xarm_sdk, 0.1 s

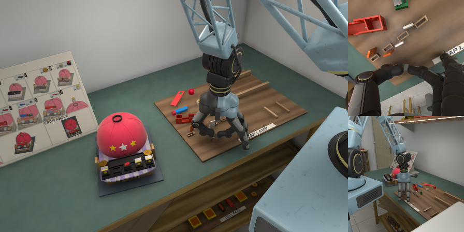R 452 -41 33, 2 1 -100, -83 -56 -2, 8, tips 0 -18 158, 30 95 176, 0 14 160, -30 95 176. Camera 77 481 656, 56 -52 -64, -71 -70 -6
arm.set_servo_cartesian([451.7, -41.1, 33.5, -178.6, 0.0, -55.9])
arm.set_gripper_position(46)
arm.move_thumb(0.0, -18.0, 157.6)
arm.move_index(30.3, 95.1, 176.4)
arm.move_middle(0.0, 13.5, 159.8)
arm.move_ring(-30.3, 94.6, 176.1)

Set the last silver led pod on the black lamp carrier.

arm.set_servo_cartesian([451.1, -41.5, 47.6, -178.6, 0.0, -54.9])
arm.set_gripper_position(70)
arm.move_thumb(0.0, -21.0, 157.6)
arm.move_index(30.3, 100.9, 173.0)
arm.move_middle(0.0, 16.5, 159.9)
arm.move_ring(-30.3, 100.5, 173.1)
